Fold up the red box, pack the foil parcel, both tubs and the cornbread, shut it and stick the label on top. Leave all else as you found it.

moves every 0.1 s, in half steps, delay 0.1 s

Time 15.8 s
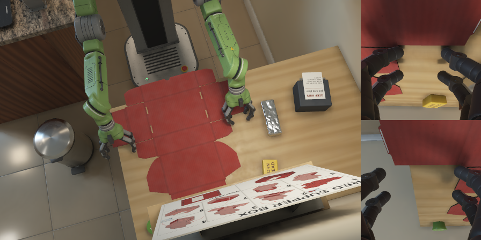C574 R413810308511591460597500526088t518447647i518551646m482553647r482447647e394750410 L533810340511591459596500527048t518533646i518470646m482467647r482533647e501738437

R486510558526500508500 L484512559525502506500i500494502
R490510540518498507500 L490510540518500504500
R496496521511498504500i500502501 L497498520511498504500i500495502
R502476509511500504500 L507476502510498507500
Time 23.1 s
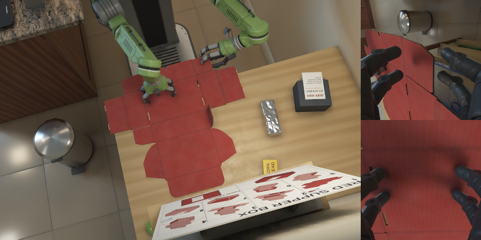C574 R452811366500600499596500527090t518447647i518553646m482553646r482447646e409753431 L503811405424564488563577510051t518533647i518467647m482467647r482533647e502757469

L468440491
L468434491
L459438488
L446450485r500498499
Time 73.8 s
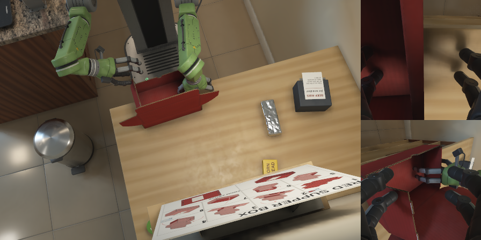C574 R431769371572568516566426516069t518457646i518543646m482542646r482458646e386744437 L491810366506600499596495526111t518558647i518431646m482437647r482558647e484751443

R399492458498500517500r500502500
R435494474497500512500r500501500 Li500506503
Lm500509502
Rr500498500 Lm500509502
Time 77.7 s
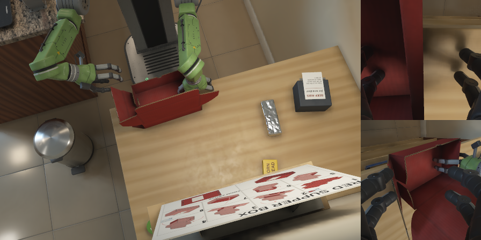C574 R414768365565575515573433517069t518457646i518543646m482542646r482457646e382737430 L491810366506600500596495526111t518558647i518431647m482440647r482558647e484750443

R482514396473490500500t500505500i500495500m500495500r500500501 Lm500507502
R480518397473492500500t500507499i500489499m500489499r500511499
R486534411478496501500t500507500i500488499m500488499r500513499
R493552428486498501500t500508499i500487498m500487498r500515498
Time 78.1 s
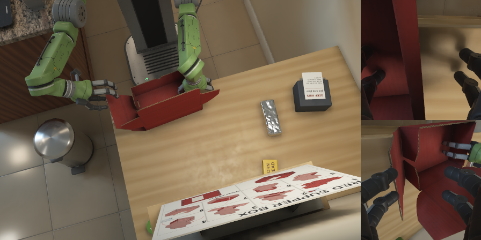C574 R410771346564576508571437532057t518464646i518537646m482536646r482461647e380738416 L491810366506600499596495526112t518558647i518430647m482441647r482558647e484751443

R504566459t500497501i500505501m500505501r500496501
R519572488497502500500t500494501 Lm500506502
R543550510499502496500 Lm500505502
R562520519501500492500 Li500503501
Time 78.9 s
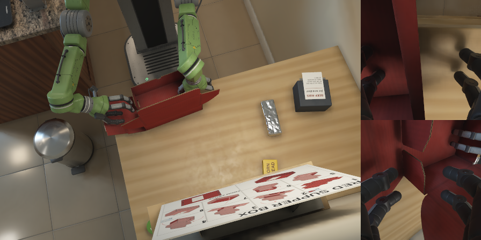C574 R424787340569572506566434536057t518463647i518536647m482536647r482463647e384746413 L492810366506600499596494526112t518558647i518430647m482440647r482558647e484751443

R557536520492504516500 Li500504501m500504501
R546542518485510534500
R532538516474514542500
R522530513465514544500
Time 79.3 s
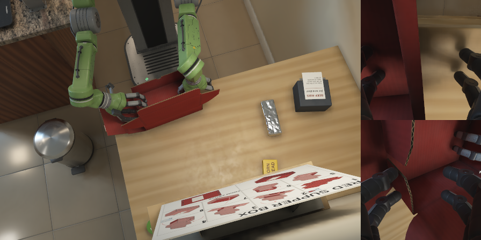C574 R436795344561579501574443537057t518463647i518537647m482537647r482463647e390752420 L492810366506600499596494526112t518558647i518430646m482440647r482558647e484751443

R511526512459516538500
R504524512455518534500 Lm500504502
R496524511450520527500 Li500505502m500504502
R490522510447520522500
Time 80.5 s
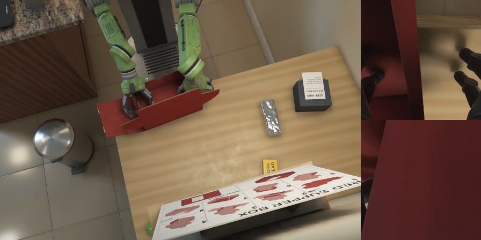C574 R434805346517570431596504527057t518463647i518537647m482537647r482463647e390770458 L492810366506600499596494526113t518558647i518429646m482440646r482558647e484751443

Li500507502
hold
Li500507502
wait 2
Lm500502502
Rt501499500
hold
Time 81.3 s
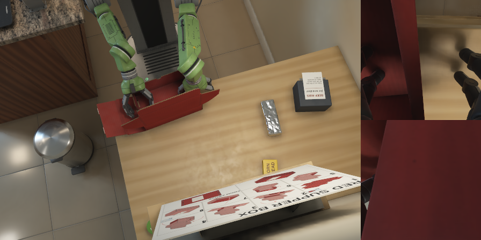C574 R434805346517571431596504527057t518463647i518537647m482537647r482463647e390770458 L492810366506600499596495526112t518558647i518430646m482440647r482558647e484751443

Li500507502m500502501
hold
hold
hold
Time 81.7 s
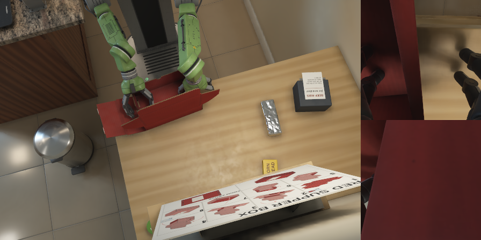C574 R434805346517571431596504527058t519463647i518537647m482537647r482463647e390770458 L492810366506600499596495526111t518558647i518430646m482440647r482558647e484751443

hold
Rt499500500
hold
Lm500501501
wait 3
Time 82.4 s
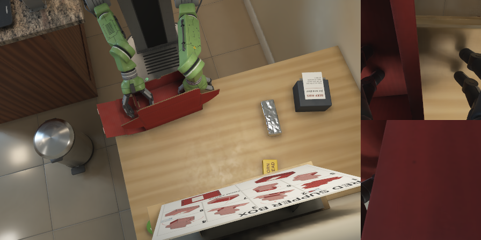C574 R434805346517571431596503527058t518463647i518537647m482537647r482463647e390770458 L492810366506600499596495526111t518558647i518430646m482440647r482558647e484751443

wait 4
Li500507503
hold
Lm500501501
hold
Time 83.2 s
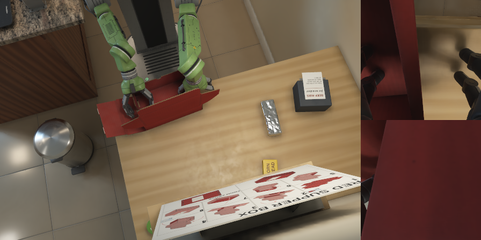C574 R434805346517571431596503527058t518463647i518537647m482537647r482463647e390770458 L492810366506600500596495526112t518558647i518430647m482439647r482558647e484750443

Li500507502
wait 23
Li500508502
Li500508501m500501500
hold
hold
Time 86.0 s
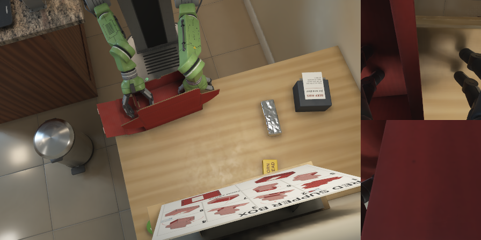C574 R434805346517571431596503527058t518463647i518537647m482537647r482463647e390770458 L492811366506600500596495527111t518558647i518430646m482440646r482558647e484750443

hold
Rt501500500 Li500507503
R501496502
R500466503 Lm500500502
R498430504502500499500 Li500508503
R489408506514496492500 Lm500501502
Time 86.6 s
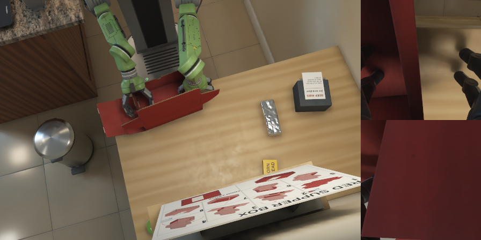C574 R434802347517570431596503527058t519463647i518537647m482537647r482463647e390769458 L492811366506600500596495526112t518558647i518430646m482439646r482558647e484750443

R480402507531490484500 Li500508503
R469414508544486479500t499500500
R457432510551482474500
R447446510556480471500
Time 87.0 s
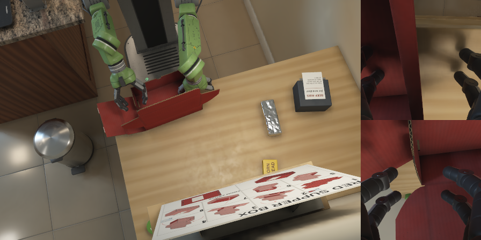C574 R431784349527580446594489532058t519463647i518537647m482537647r482463647e391763450 L492810366506600499596495527112t518558647i518430647m482439647r482558647e484750443

R441454512557480472500
R438458511557480472500
R438462511557480472500
R444466509552482473500e464414422 Le492508499
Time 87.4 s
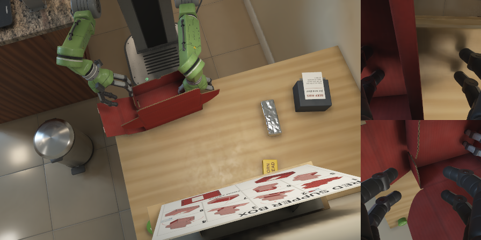C574 R420774352549586484584458534058t518463647i518537647m482537647r482463647e387749433 L492810366506600500596495526112t518558647i518430647m482439647r482558647e484751443

R450468510548484477500e464414429 Le492510499
R462474509537488482500
R479486506520494490500
hold
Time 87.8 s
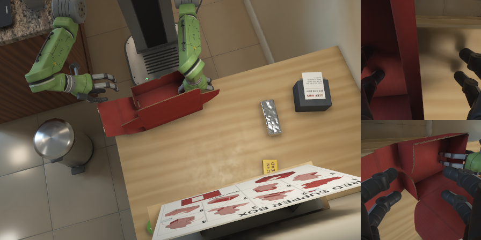C574 R410767355563576518572435525058t518463647i518537647m482537647r482463647e380732419 L492810366506600500596494526111t518558647i518431647m482440647r482558647e484751443

hold
hold
hold
hold
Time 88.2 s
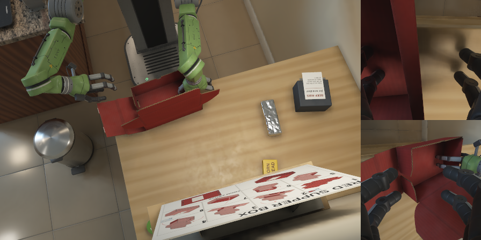C574 R409767355563574521571433523058t518463647i518537647m482537647r482463647e379730418 L492810366506600500596495526111t518558647i518431647m482440647r482558647e484751443

Lm500499500
Li500507502
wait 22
Li500508502
hold
hold
hold
Lm500499501
hold
hold
hold
hold
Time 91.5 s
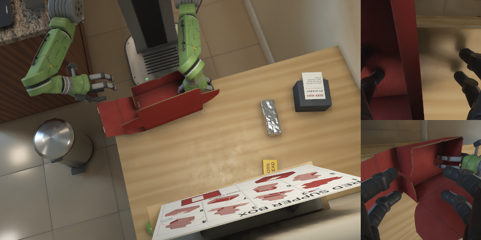C574 R409767355563575521571433523058t518463647i518537647m482537647r482463647e379730418 L492810366506600500596494526111t518558647i518430646m482440646r482558647e484751443

R479522478494500505500e494508485 L501530512
R455546454486500511500e487516472 L501536512e493500498
R444558442482500513500e484520469 Li500508503e492496499
R443558440481500514500e484522472 L500536513i500508503e492496499
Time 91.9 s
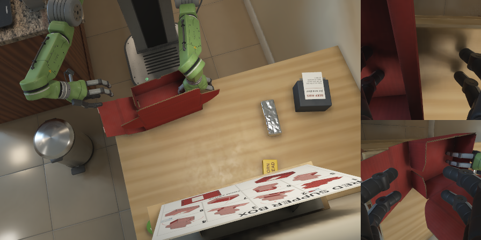C574 R403773349560578516573438528058t518463647i518537647m482537647r482463647e378732415 L492811366505600499596495526112t518558647i518430646m482439646r482558647e484751443

R443564440482500516500e490516487 Le492506499
R443560440480502517500 Lm500499501
R443558440479502516500
R444558442481502514500
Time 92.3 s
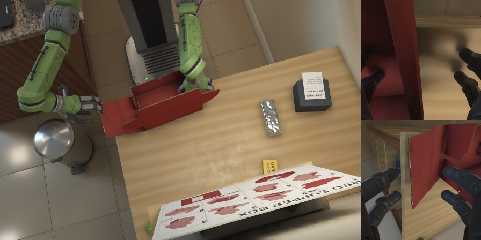C574 R391786337552585506579449534058t518463647i518537647m482537647r482463647e375734409 L492811366504600499597496526112t518558647i518430646m482439646r482558647e484750443

R456564445482500513500
R473566450486500511500
R508560464490502510500
R540546480 Lm500498501
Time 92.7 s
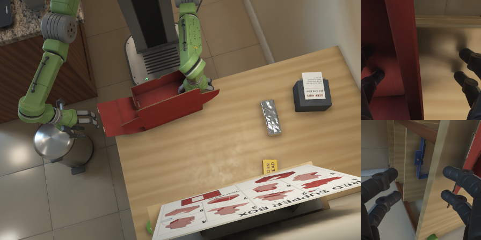C574 R383799326546589498582459539058t518463647i518537647m482537647r482463647e372738403 L492811366504600499597496526111t518558647i518430647m482440647r482558647e484750443

R556512498499500498500e525526506 Le489506498
R558476511503498490500
R567468520505498486500i500504500
R574470522508496487500i500506500m500506501 Lm500495500
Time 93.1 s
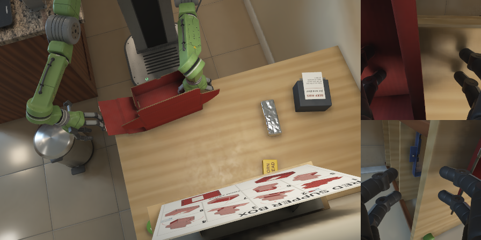C574 R392797326549587497580456540053t518463647i518532646m482532646r482463647e374740403 L491810366505600499596496526109t518558647i518433647m482442647r482558647e484750443

R578474524509496488500i500507500m500507501 Li500504502m500494500
R578476524508496491500i500507500m500506501 Lm500493500
R575480524508496491500i500503500 Li500504502
R563466518505496486500i500499500 Lm500495500
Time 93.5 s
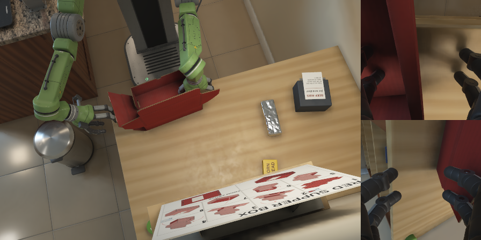C574 R407790331558581502574446540060t518463647i518539646m482539647r482463647e378740405 L492811366504600499596496526112t518558647i518430647m482439647r482558647e485750443

R562482523506496485500
R565494524506496485500m500500501
R570502523506496485500 Lm500498500
R568508521505496486500m500499500 Li500508502
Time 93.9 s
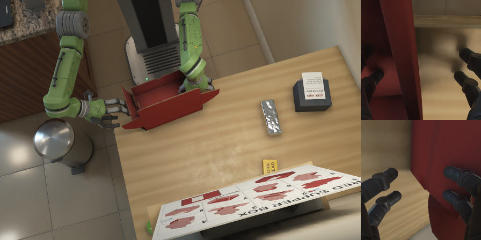C574 R420786336566575507567437539058t518463647i518537646m482539647r482463647e383741407 L492811366504600499596496526113t518558647i518429647m482439647r482558647e485750443

R567520522503498490500m500499500 Li500508502
R563530520499500498500
R556542521492504516500m500499500
R547546520484508535500i500502501m500499499
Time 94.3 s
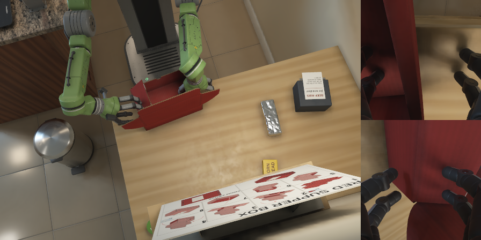C574 R433790340568572508565434539056t518463647i518535646m482538647r482463647e387744411 L492811366504600499597496526112t518558647i518430646m482440646r482558647e484750443

R535542516474514542500i500503501
R522536513464516542500i500502501
R508532511456518538500i500501501
R503528510452518533500 Lm500497501
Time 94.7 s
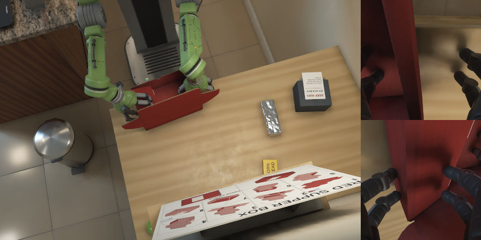C574 R439798343545588486583464542060t518463647i518538647m482537646r482463647e394753423 L492811366504600499597496526113t518558647i518430646m482439646r482558647e484750443

R494526509449520526500
R489526508447520520500i500498500 Li500509503
R480526507444520515500i500497500
R479522506446518511500
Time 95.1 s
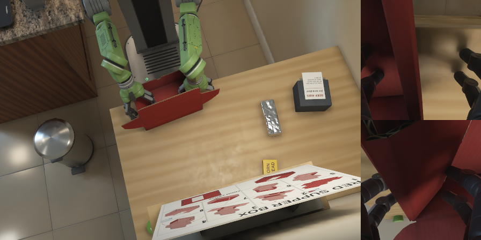C574 R438803344527582450592493537061t518463647i518540647m482537646r482463647e394764443 L492811366504600499596496526113t518558647i518429646m482439646r482558647e484750443

R484514502464512505500i500496500
Lm500498501
hold
R498504497i500495499 Li500510503
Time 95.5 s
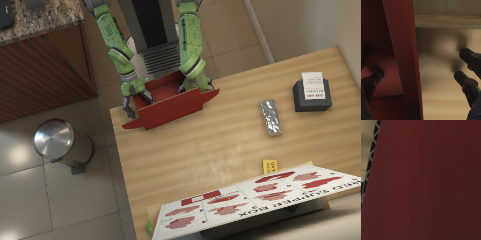C574 R435804344520571432595503531060t518463647i518539647m482537646r482463647e391769456 L492811366505600499596496526112t518558647i518430646m482439646r482558647e484750443

hold
Ri500495499
hold
Ri500495499
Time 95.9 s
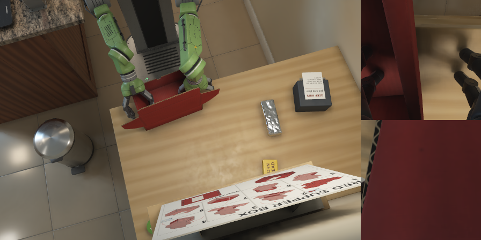C574 R435805344520570432595503531059t518463647i518538647m482537646r482463647e391769456 L492811366504600499596496526112t518558647i518430646m482439646r482558647e484750443

Li500510503
Ri500495500
Ri500495500
Li500511503m500498501
hold
Ri500495500
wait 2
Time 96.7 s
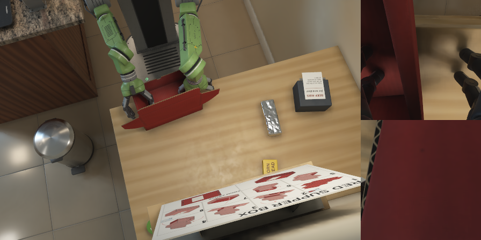C574 R435805344520570432595503531058t518463647i518537647m482537646r482463647e391769456 L492811366504600499596496526112t518558647i518430646m482439647r482558647e484750443

hold
hold
Ri500495499
Li500511504
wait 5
Ri500497500 Li500511503
hold
hold
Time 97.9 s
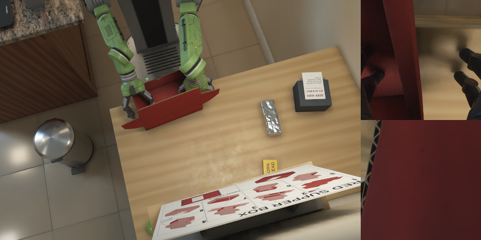C574 R435805344520570432595503531057t518463647i518536646m482537646r482463647e391769456 L492811366504600499596496526112t518558647i518430647m482439647r482558647e484750443

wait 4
Ri500497499 Li500511502
hold
hold
hold
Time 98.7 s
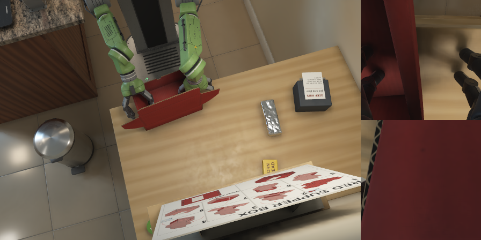C574 R435805344520570432595503531058t518463647i518537646m482537646r482463647e391769456 L492811366504600499596496526111t518558647i518431647m482440647r482558647e484750443

Ri500497500
Li500511503
Lm500497500
hold
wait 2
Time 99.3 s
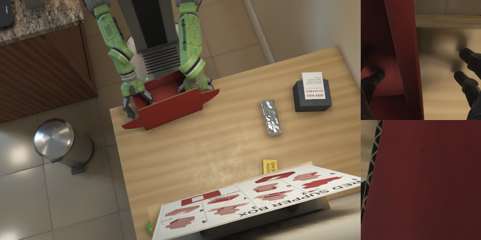C574 R435805344520570432595503531058t518463647i518537646m482537646r482463647e391769456 L492811366504600499596496526111t518558647i518431646m482440646r482558647e484750443

hold
Ri500497500
Lm500497501
hold
Li500511504
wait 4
Lm500497500
hold
Li500511503
hold
hold
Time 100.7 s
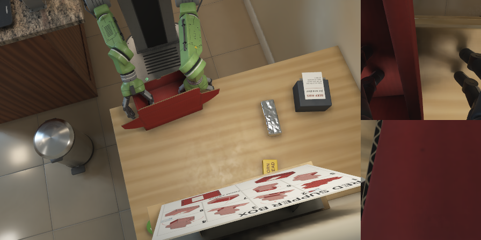C574 R435805344520570432595503531058t518463647i518537647m482537646r482463647e391769456 L492811366504600499596496526112t518558647i518430647m482439646r482558647e484749443

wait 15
Ri500497501
hold
Lm500497501
hold
Ri500498499
hold
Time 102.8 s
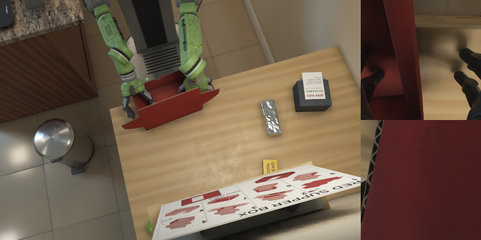C574 R435805344520571432595503531058t518463647i518537647m482537646r482463647e391769456 L492811366504600499596496526112t518558647i518430647m482439647r482558647e484749443

hold
hold
hold
Lm500497500
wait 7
Ri500499500 Li500511502
hold
hold
Li500511503
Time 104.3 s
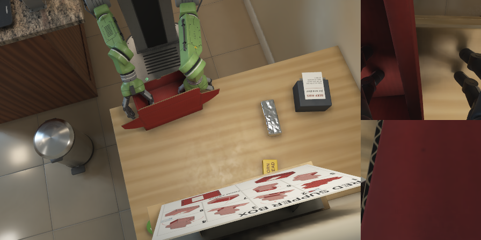C574 R435805344520570432595503531058t518463647i518537647m482537646r482463647e391769456 L492811366504600499596496526111t518558647i518430646m482439646r482558647e484750443

hold
hold
hold
Ri500498499 Li500511504
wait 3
Lm500497501
Ri500498500
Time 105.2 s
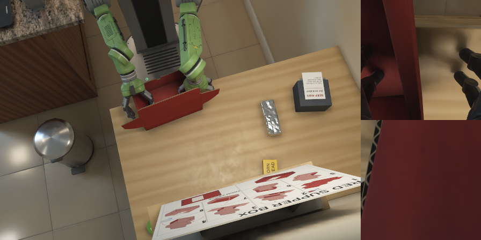C574 R435805344520570432595503531059t518463647i518537646m482537646r482463647e391769456 L492811366504600499596496526112t518558647i518430647m482439647r482558647e484750443

hold
hold
Ri500497501
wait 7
Ri500497499
hold
hold
hold
Ri500498500
hold
hold
Lm500497500
hold
hold
hold
hold
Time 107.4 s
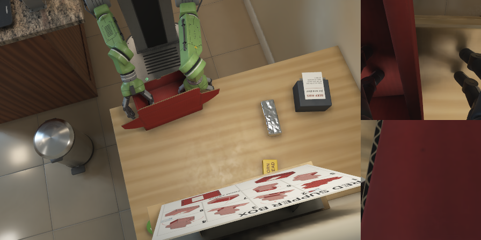C574 R435805344520570432595503531058t518463647i518537647m482537646r482463647e391769456 L492811366504600499596496526112t518558647i518430647m482439647r482558647e484750443

hold
hold
hold
hold
hold
hold
hold
Li500512503
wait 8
Ri500498500
hold
hold
hold
hold
hold
Li500511504m500496501
hold
hold
hold
hold
hold
Li500511503m500497500
hold
hold
hold
hold
Li500511502
Lm500497500
hold
hold
Li500511503m500496500
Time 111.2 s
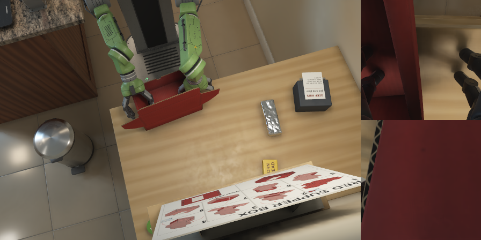C574 R435805344520570432595503531058t518463647i518537647m482537646r482463647e391769456 L492811366504600499596496526111t518558647i518430646m482439646r482558647e484750443

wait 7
Li500511504
hold
hold
Ri500497500 Li500512504
hold
Lm500497501
hold
hold
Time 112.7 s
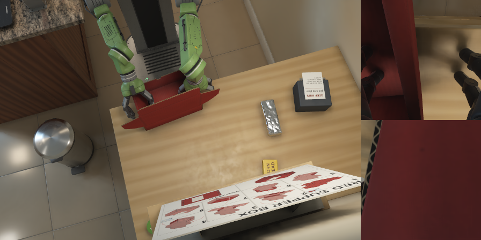C574 R435805344520571432595503531058t518463647i518537647m482537646r482463647e391769456 L492811366504600499596496526112t518558647i518430647m482439646r482558647e484749443

hold
hold
Li500512503m500497500
hold
hold
hold
Ri500498499
hold
hold
Ri500498500
hold
hold
hold
hold
hold
Ri500497500
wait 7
Ri500497501
hold
Li500511503
